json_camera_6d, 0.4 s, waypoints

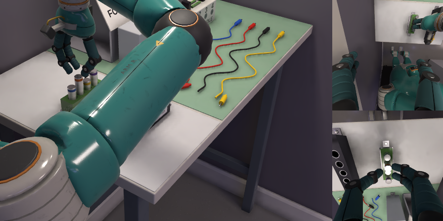R -190 -92 969, -6 79 62, -83 -38 40, 18, tips 0 -19 144, 12 17 145, -12 17 145. L -380 -310 822, -3 81 59, 83 34 -43, 126, tips 0 75 145, 12 -74 147, -12 -74 147. Camera 612, 3 -81 -59
{"right": {"position": [-0.190, -0.092, 0.969], "rotation": [-0.550, 0.487, -0.678, -0.832, -0.383, 0.401], "gripper": 0.018, "thumb": [0.000, -0.019, 0.144], "index": [0.012, 0.017, 0.145], "middle": [-0.012, 0.017, 0.145]}, "left": {"position": [-0.380, -0.310, 0.822], "rotation": [0.551, -0.479, 0.684, 0.834, 0.344, -0.431], "gripper": 0.126, "thumb": [0.000, 0.075, 0.145], "index": [0.012, -0.074, 0.147], "middle": [-0.012, -0.074, 0.147]}}

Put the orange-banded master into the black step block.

{"right": {"position": [-0.191, -0.074, 0.982], "rotation": [-0.551, 0.487, -0.678, -0.832, -0.383, 0.401], "gripper": 0.023, "thumb": [0.000, -0.021, 0.145], "index": [0.012, 0.020, 0.146], "middle": [-0.012, 0.020, 0.146]}, "left": {"position": [-0.380, -0.310, 0.822], "rotation": [0.551, -0.479, 0.684, 0.834, 0.344, -0.431], "gripper": 0.126, "thumb": [0.000, 0.075, 0.145], "index": [0.012, -0.074, 0.147], "middle": [-0.012, -0.074, 0.147]}}
